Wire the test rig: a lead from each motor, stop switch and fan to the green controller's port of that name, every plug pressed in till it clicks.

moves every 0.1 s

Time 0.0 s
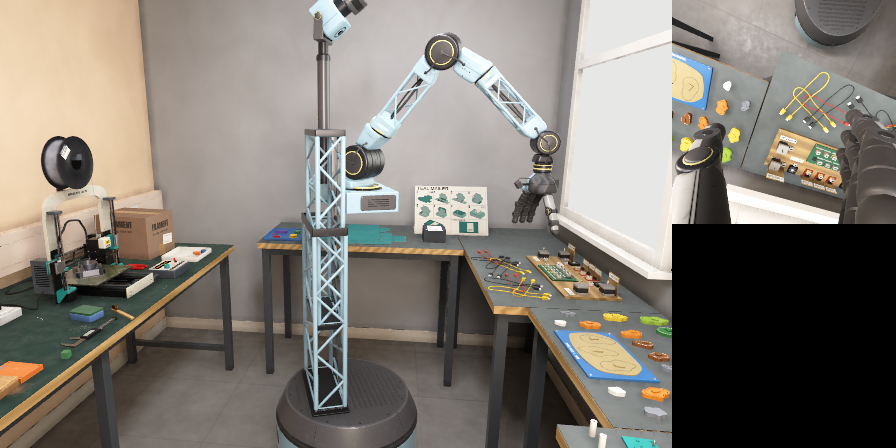C512 R678587645500600500480500598152t500408676i530590678m500590678r470590678e591441659

hold
Ri500503499r500503499
Ri500513494r500513494
Ri500520490r500520490
Ri500527483r500527483
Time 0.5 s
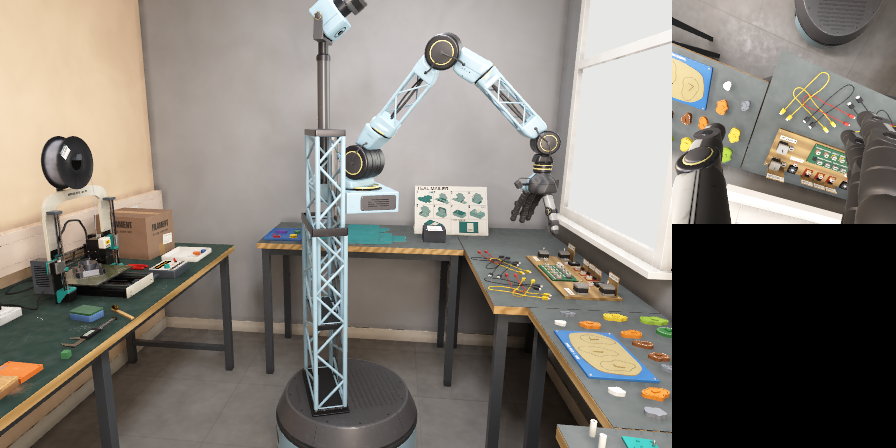C512 R678587645500600500480500598152t500408676i530606671m500590678r470606671e591441659

Ri500521485r500521485
Ri500513489r500513489
Ri500507494r500507494
hold
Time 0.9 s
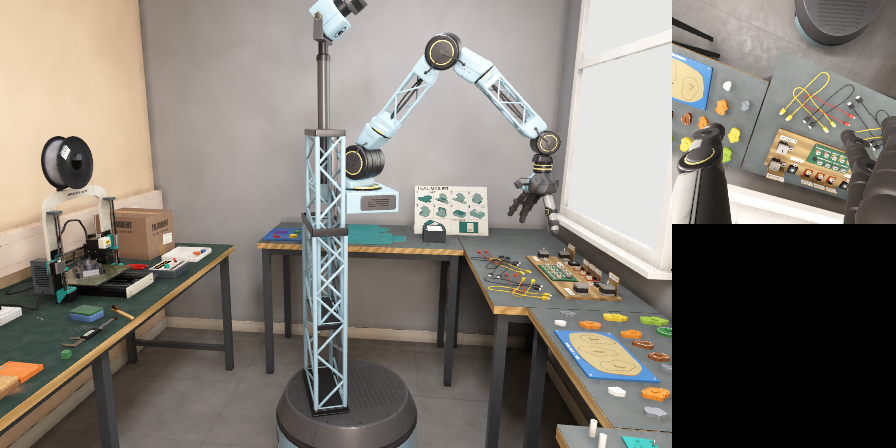C512 R678587645500600500480500598152t500407676i530624657m500590678r470624657e591442659

hold
R496502507500501499500t500504500m500497500
R489505518501502498500t500507500m500493500
R481509531502503495500t500510500m500490500
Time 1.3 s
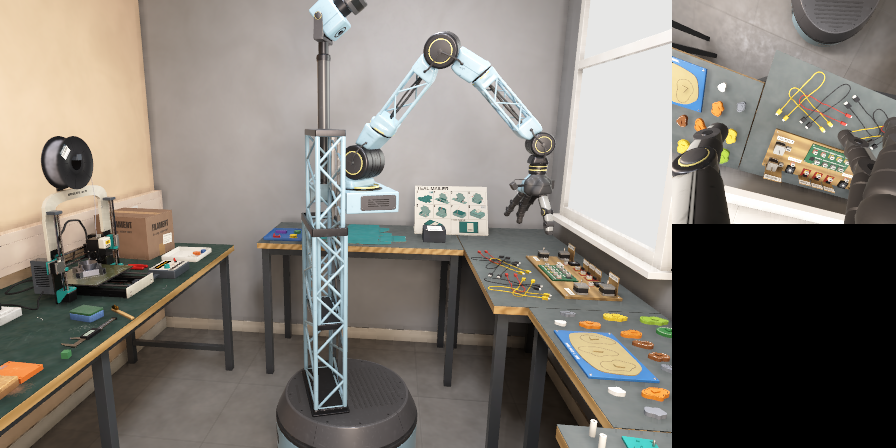C512 R675589650502600501482499598148t500413676i530625657m500584679r470625657e590440660

R475512541503504493500t500510499m500490499
R470515547503505491500t500510499m500490499
R469515550503506490500t500508500m500490500
R468515550503507490500t500506500m500490500
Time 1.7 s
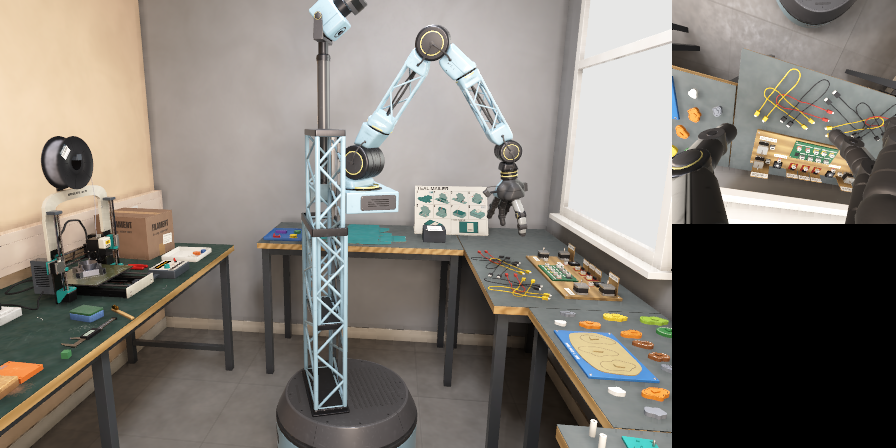C512 R662595670516599504490497600124t500424676i530625657m500571678r470625657e584433668

R469516550502507490500t500506500m500490500
R473514543501506492500t500507500m500489500
R480510532501505495500t500508500m500489500
R485507524501504496500t500508499m500489500
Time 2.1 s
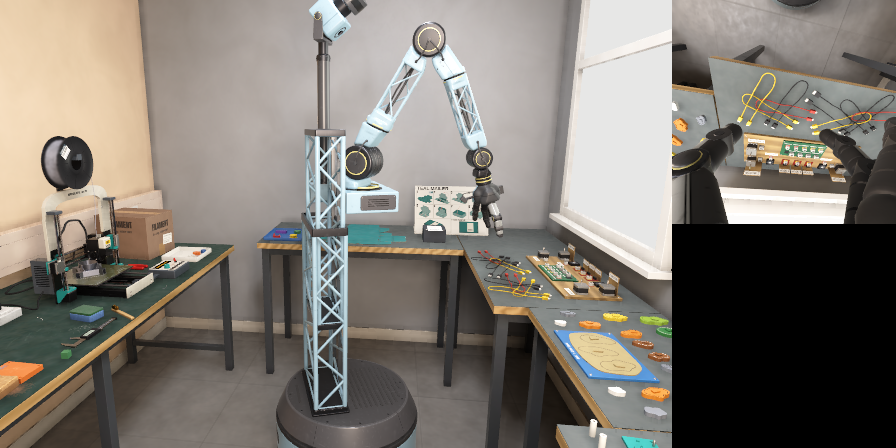C512 R652600687527596504499496600103t500432676i530625657m500558678r470625657e583429681

R487507522500503496500t500508500m500489500
R487508523500503497500t500508500m500489497
R487508524500503497500t500509500m500488492
R487507522499503497500t500509500m500489488e506500529
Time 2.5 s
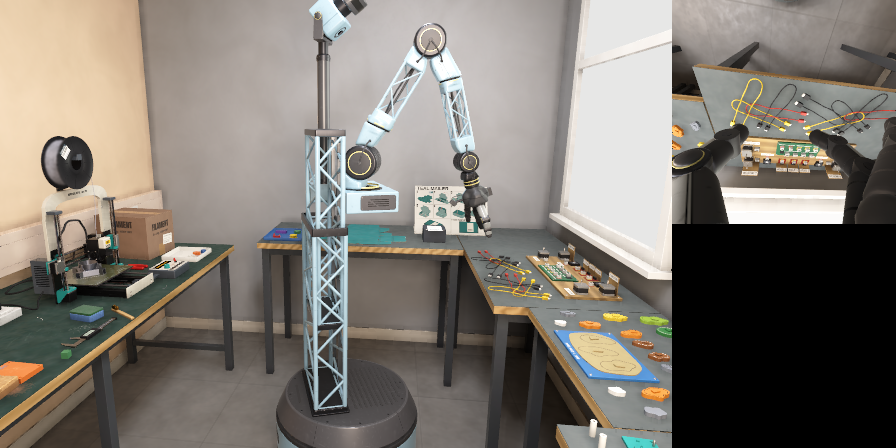C512 R646604696532595502504496600078t500441676i530625657m500542672r470625657e585428692

R486507522499503497500t500510500m500490486e506501527
R486507523499503497500t500509499m500490490e506502524
R488507521499503498500t500510495m500490495e506502523
R493504513t500510490m500490498e504502515
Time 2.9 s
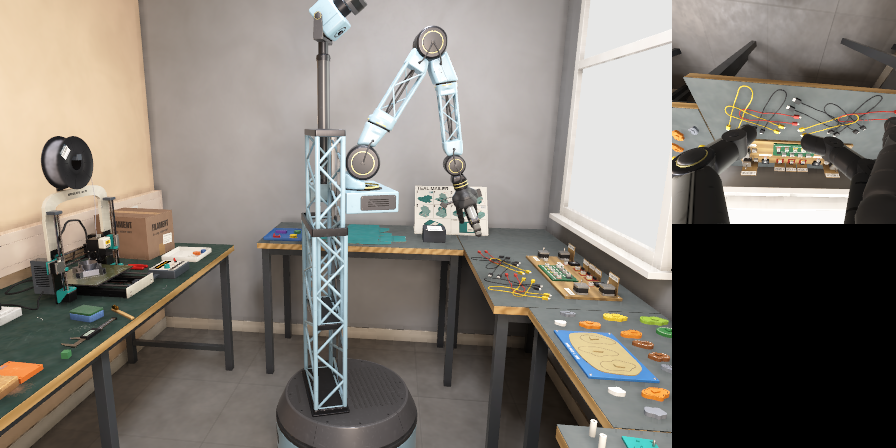C512 R641606705535594499508498600053t500453673i530625657m500529661r470625657e588429703

R497502505t500511486m500490500e501501505
Rt500510486m500495499
R500500499500500500500t500510491m500495500
Rt500508496
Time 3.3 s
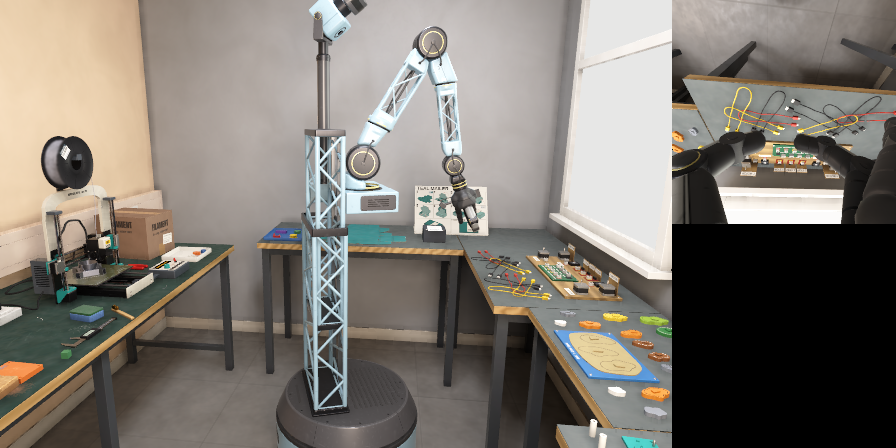C512 R641607706535594499508498600031t500467658i530625657m500522660r470625657e588429705

Rt500506499m500497500
Rt500505501
Rt500506501
R500498500t500505500
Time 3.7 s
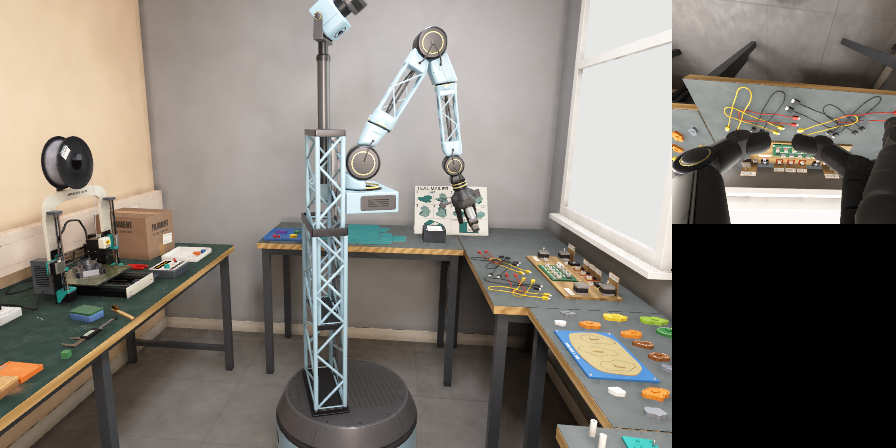C512 R641607706535594499508498600023t500473658i530625657m500520660r470625657e588429705

R500493500t500505500e500493499
R500486500t500500499m500499499e502486499
R500479500t500502498i500497503m500494497r500497503e500479499
R500474500t500502500i500500501m500500501r500500501e495476500
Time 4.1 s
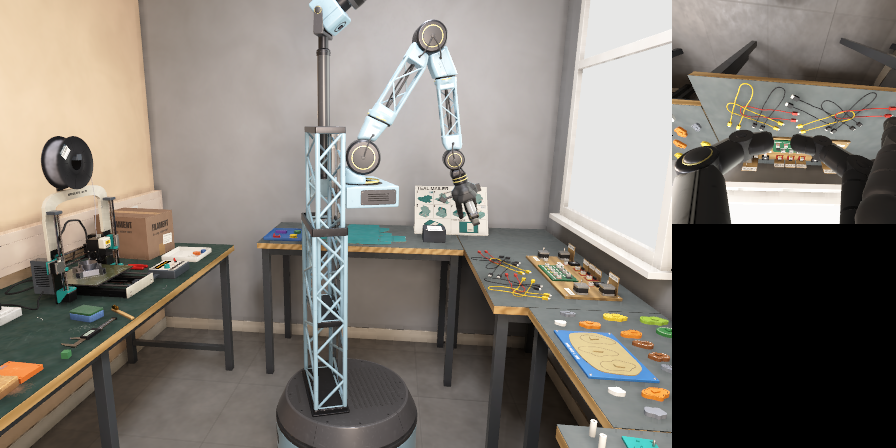C512 R641599706535594499508498600017t500476657i530624658m500517658r470624658e587424704

R500473500t500502500i500499501m500498500r500499501e494475501
R500477500t500502501i500501499m500503502r500501499e498477501
R500480500e501480500
R500481500i500503497r500503497e501480500
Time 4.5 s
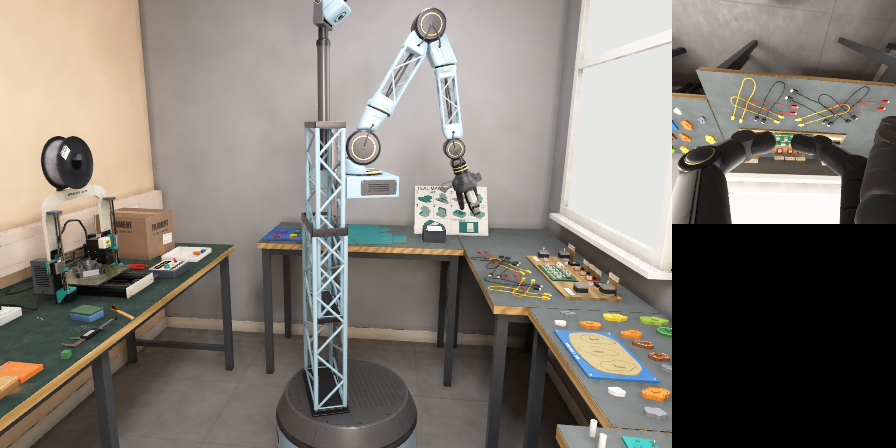C512 R641589706535594499508498600018t500478658i530622659m500519660r470622659e586414705

R500480500m500501500e501480500
R500484500e506482499
R500491500e508489499
Re505497499
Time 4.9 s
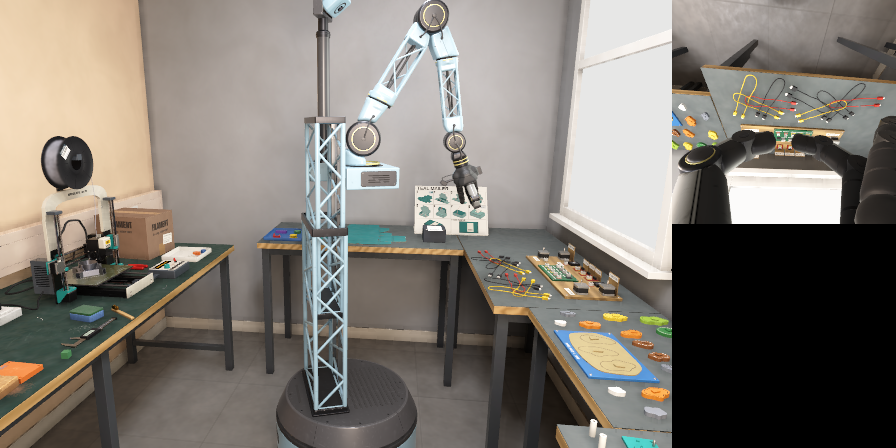C512 R641584706535594499508498600018t500478658i530622659m500519660r470622659e588406704

hold
hold
hold
hold
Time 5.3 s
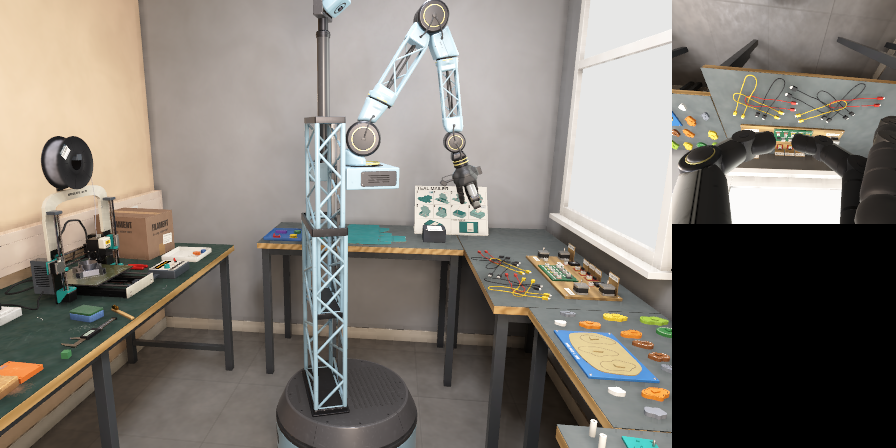C512 R641584706535594499508498600018t500478658i530622659m500519660r470622659e588406704

B506500500
B520500500
B535500500
B546500500
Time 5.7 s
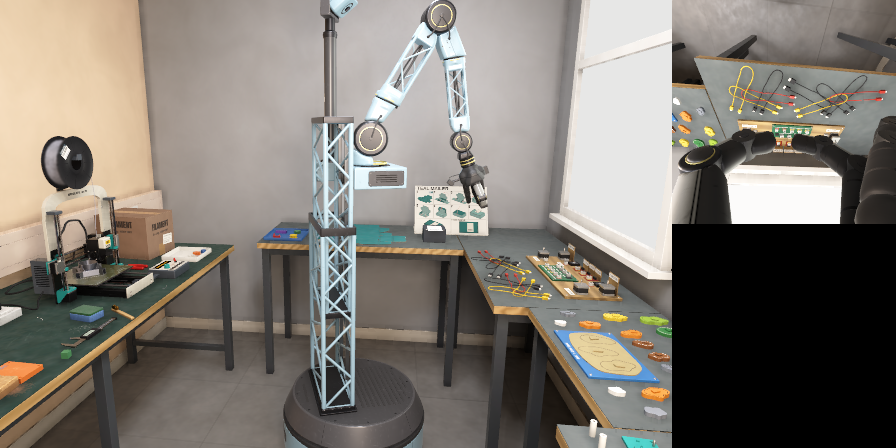C512 R651584708536593499508498600018t500478658i530622659m500519660r470622659e596406706

B550500500
B546500500
B534500500
B518500500
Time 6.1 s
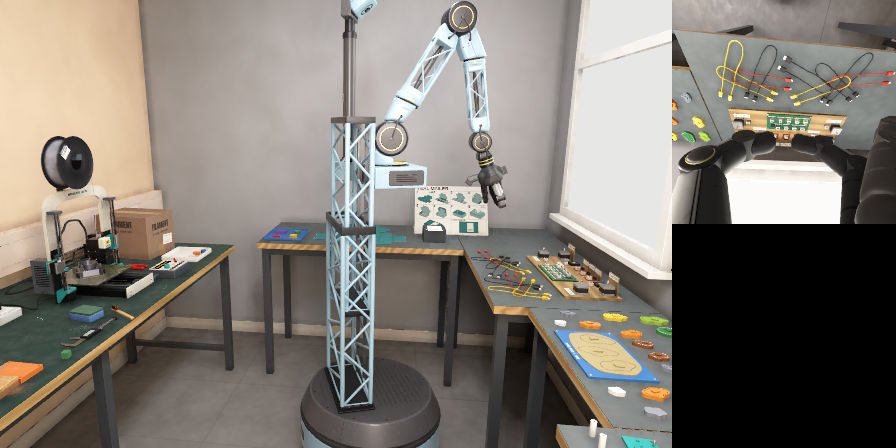C512 R668584711535594499508498600018t500478658i530622659m500519660r470622659e614406709

hold
hold
hold
hold
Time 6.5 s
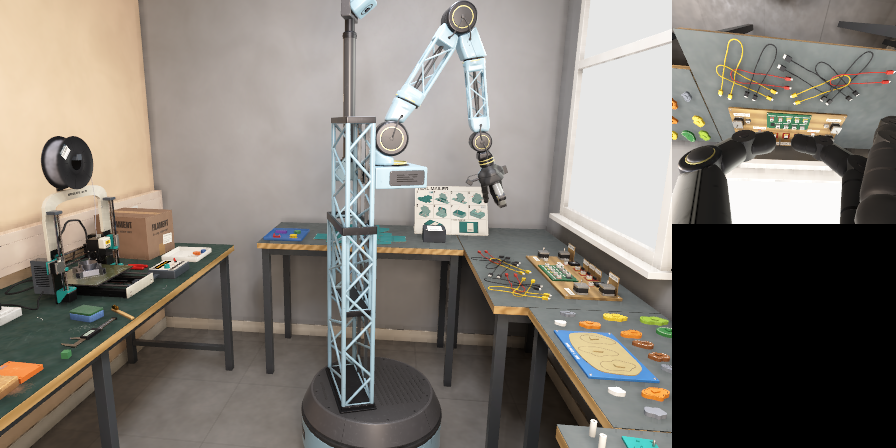C512 R668584711535594499508498600018t500478658i530622659m500519660r470622659e615406710

R501510501503507500500
R500520502506516499500
R500528503508524498500
R498530503509529498500
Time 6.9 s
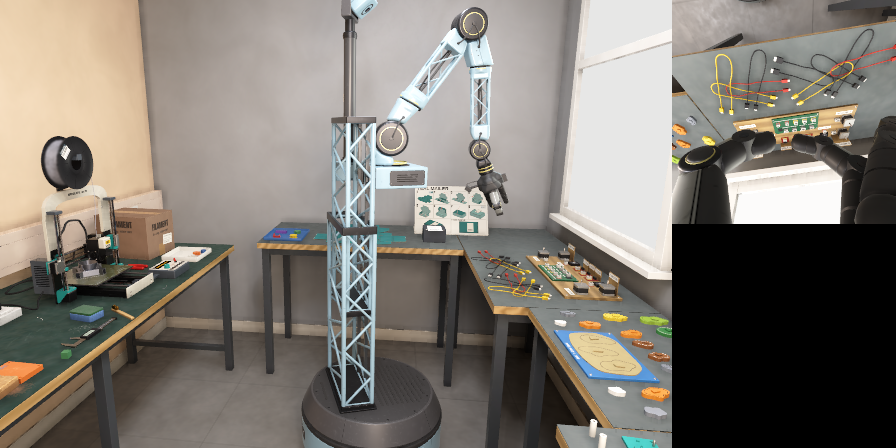C512 R668593712536593498535489593018t500478658i530622659m500519660r470622659e625412708

R495529503509532498500
R496528503508534499500e533527496
R498528503506534500500
R499527504504534501500
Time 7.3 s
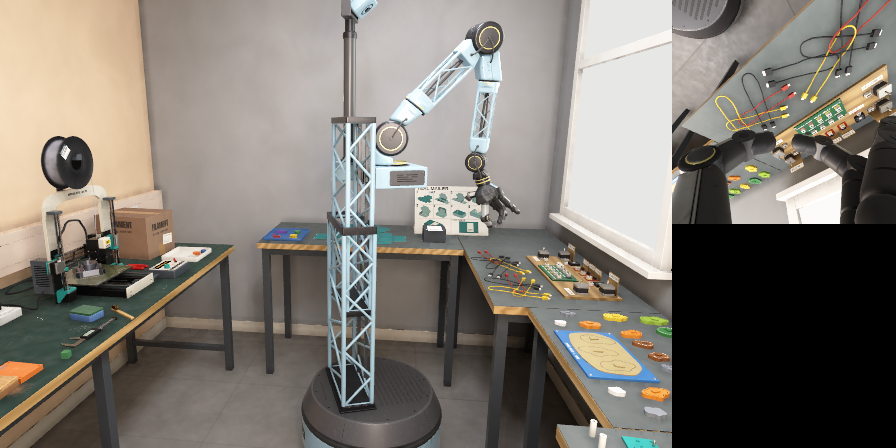C512 R667605713534594489575480563018t500478658i530622659m500519660r470622659e639424707

R499526505501534502500
R498525505499533503500
R499521504496527503500e515520543
R500517503495522502500e510518544
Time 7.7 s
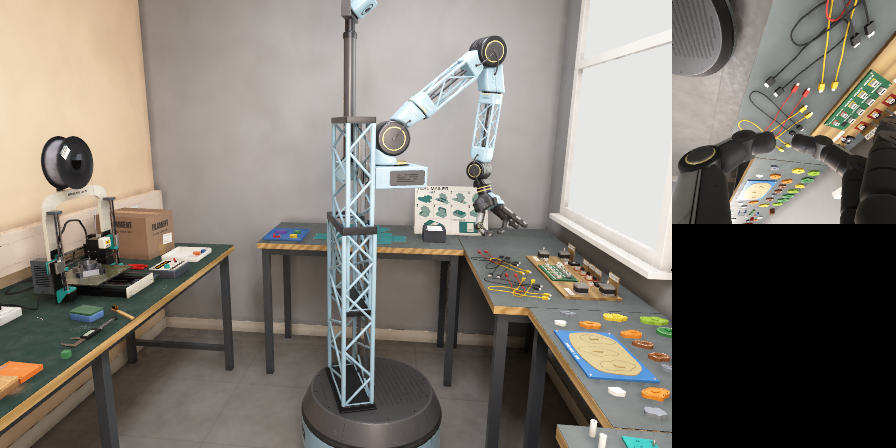C512 R666615714522594474596484524018t500478658i530622659m500519660r470622659e648434722

R500516503494519502500e507518546
R500515503493517503500e506519542
R500514503493516503500e509520526
R500515502492516502500e516523504
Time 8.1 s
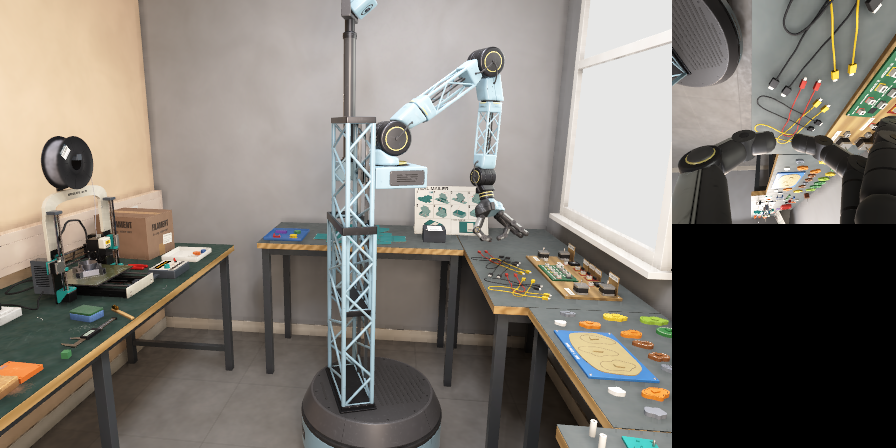C512 R666622715511591461599488499018t500478658i530622659m500519660r470622659e651442737

R500519502489518503500e525533490
R500522503486520504500e528541494
R499525504484520505500e527548505
R498527505483519505500e524554516
